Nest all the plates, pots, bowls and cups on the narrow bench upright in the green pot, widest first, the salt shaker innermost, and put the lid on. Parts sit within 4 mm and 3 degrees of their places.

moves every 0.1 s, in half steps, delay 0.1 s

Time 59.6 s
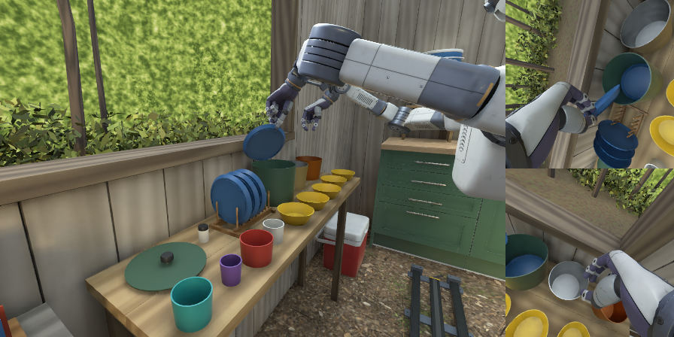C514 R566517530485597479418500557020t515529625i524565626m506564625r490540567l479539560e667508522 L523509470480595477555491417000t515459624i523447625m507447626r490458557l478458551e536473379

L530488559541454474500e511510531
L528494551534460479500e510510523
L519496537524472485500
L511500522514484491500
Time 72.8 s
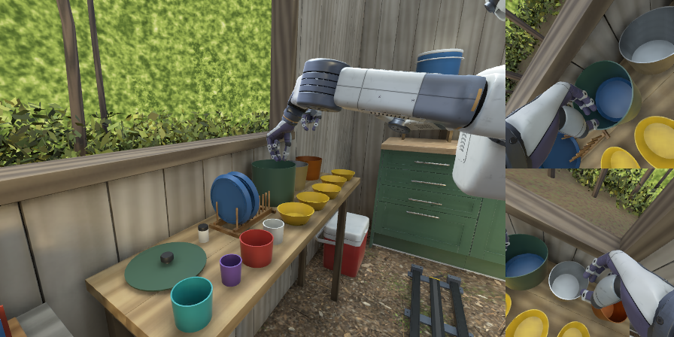C514 R566517530485597479418500557020t515529625i524565626m506564625r490540567l479539560e667508522 L525539472496597475563483424017t515469625i523437626m506437626r490460565l479461559e534483381

L466486419465552529500e484470449
L465492416463552528500e485474447
L465502416463552528500e484480444
L465510416463552528500e485484442
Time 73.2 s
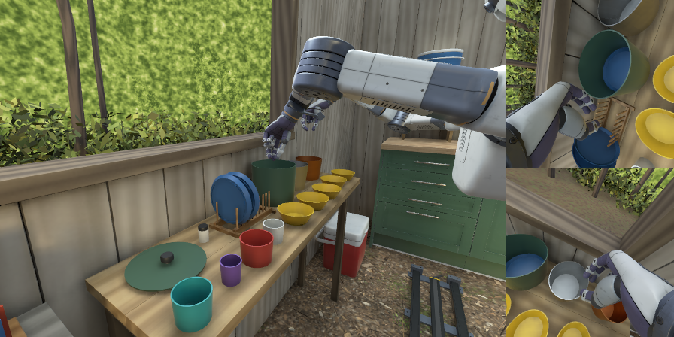C514 R566517530485597479418500557020t515529625i524565626m506564625r490540567l479539560e667508522 L516536453461582459533471410020t515471625i524436625m506436625r490459566l479461560e531478370

L465514416463552528500e486486436
L467520417465550527500e487492434
L468522420465548527500e489494435
L474522434473540522500e492496446
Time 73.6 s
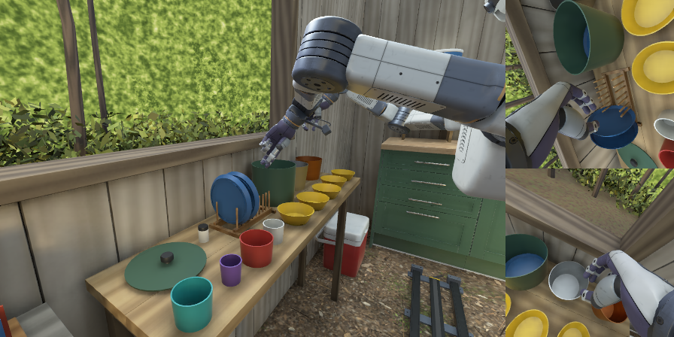C514 R566517530485597479418500557020t515529625i524565626m506564625r490540567l479539560e667508522 L509539438435564459511455412020t515471625i524436625m506436625r490459566l479461560e528476357

L481516454481528515500
L490508477489514508500
L497504492
hold
